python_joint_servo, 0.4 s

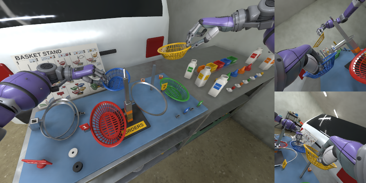R joints 109 68 -58 73 131 -68 -49, 579 -324 1114, 22 42 -88, 55 69 47, 0, tips 14 41 123, 21 53 125, 5 53 125, -11 43 55. L joints 95 31 -63 51 142 -69 -88, 625 73 942, 7 -64 -77, -6 76 -64, 0, tips 16 -42 122, 24 -55 125, 7 -54 124, -10 -43 55. Torso joints 389. Base. Head -11 44. Camera 181 -16 1273, 71 -14 -69, -19 -98 0
right.servo_j([1.899, 1.178, -1.007, 1.281, 2.280, -1.193, -0.852])
right.gripper.move(0.000)
right.move_thumb(0.014, 0.041, 0.123)
right.move_index(0.021, 0.053, 0.125)
right.move_middle(0.005, 0.053, 0.125)
right.move_ring(-0.011, 0.043, 0.055)
left.servo_j([1.665, 0.540, -1.095, 0.892, 2.481, -1.198, -1.540])
left.gripper.move(0.000)
left.move_thumb(0.016, -0.042, 0.122)
left.move_index(0.024, -0.055, 0.125)
left.move_middle(0.007, -0.054, 0.124)
left.move_ring(-0.010, -0.043, 0.055)
torso.move(0.389)
base.move(0.000, 0.000, 0.000)
head.move(-0.195, 0.760)

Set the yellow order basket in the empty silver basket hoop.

right.servo_j([1.898, 1.179, -1.006, 1.280, 2.282, -1.193, -0.854])
right.move_thumb(0.019, 0.066, 0.111)
right.move_index(0.020, 0.040, 0.119)
right.move_middle(0.005, 0.039, 0.116)
right.move_ring(-0.010, 0.043, 0.056)
left.servo_j([1.642, 0.446, -1.078, 0.724, 2.458, -1.268, -1.657])
left.move_thumb(0.017, -0.062, 0.113)
left.move_index(0.020, -0.041, 0.118)
left.move_middle(0.005, -0.037, 0.114)
